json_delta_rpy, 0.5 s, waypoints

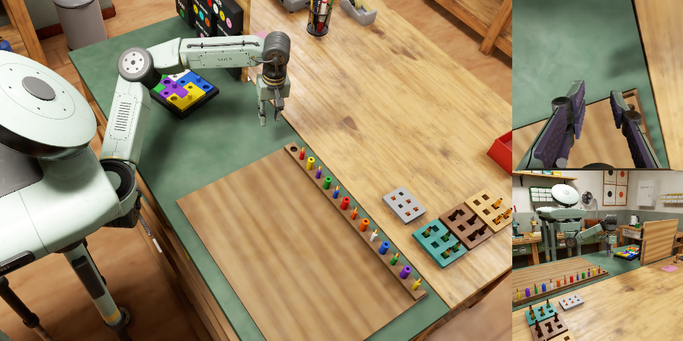R 729 56 1013, 0 1 -100, 93 -36 0, 32. Base. Camera 130 -726 2079, 35 48 -81, 84 -54 4

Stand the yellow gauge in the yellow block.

{"arm": {"position": {"x": 39.4, "y": -159.0, "z": -14.9}, "rotation": {"roll": -0.4, "pitch": -0.2, "yaw": 1.3}, "grip": 0.27}, "base": {"forward": -0.2, "left": 0.1, "turn_left": 0.0}}
